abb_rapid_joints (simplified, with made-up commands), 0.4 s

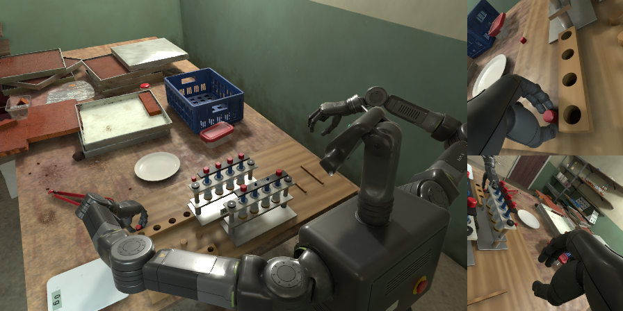R joints 138 82 -110 110 122 -50 -26, 497 -293 271, 23 25 -94, 63 70 34, 30, tips 15 24 124, 23 69 125, 7 69 125, -10 40 66, -21 39 60. L joints 97 48 -102 43 139 -68 -85, 627 394 30, 1 -3 -100, -40 91 -4, 23, tips 15 -27 125, 23 -66 126, 6 -66 126, -10 -40 66, -21 -39 60. Torso joints 151. Base. Camera -122 467 886, 66 -42 -62, -53 -85 1
T_ROB_R: MoveAbsJ [137.8,82.2,-109.8,109.8,121.7,-49.7,-25.9], v10, fine, tool0;
T_ROB_R: g_MoveTo 29.7;
T_ROB_R: Set_thumb [14.6,24.3,124.2];
T_ROB_R: Set_index [23.4,68.9,125.2];
T_ROB_R: Set_middle [6.7,69.1,125.2];
T_ROB_R: Set_ring [-10.0,40.0,65.8];
T_ROB_R: Set_little [-21.4,38.9,59.7];
T_ROB_L: MoveAbsJ [96.7,48.2,-102.0,43.5,139.5,-67.8,-84.7], v10, fine, tool0;
T_ROB_L: g_MoveTo 23.3;
T_ROB_L: Set_thumb [14.8,-27.4,124.5];
T_ROB_L: Set_index [23.3,-65.6,125.7];
T_ROB_L: Set_middle [5.8,-65.8,125.9];
T_ROB_L: Set_ring [-9.7,-40.2,65.7];
T_ROB_L: Set_little [-21.5,-38.6,59.8];
Set_torso [151.3];
Set_base [0.0,0.0,0.0];

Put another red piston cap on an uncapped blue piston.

T_ROB_R: MoveAbsJ [137.8,82.2,-109.9,109.8,121.7,-49.6,-26.0], v10, fine, tool0;
T_ROB_R: g_MoveTo 29.8;
T_ROB_R: Set_thumb [14.8,24.2,124.2];
T_ROB_R: Set_index [23.4,69.0,125.2];
T_ROB_R: Set_ring [-10.0,40.1,65.8];
T_ROB_R: Set_little [-21.6,38.9,59.4];
T_ROB_L: MoveAbsJ [96.1,48.1,-101.3,43.3,139.0,-67.7,-84.7], v10, fine, tool0;
T_ROB_L: g_MoveTo 0.0;
T_ROB_L: Set_thumb [16.8,-48.7,118.0];
T_ROB_L: Set_index [22.4,-52.7,122.2];
T_ROB_L: Set_middle [5.8,-53.2,121.3];
T_ROB_L: Set_ring [-9.7,-40.2,63.2];
T_ROB_L: Set_little [-21.0,-39.1,57.3];
Set_base [0.1,0.0,0.0];
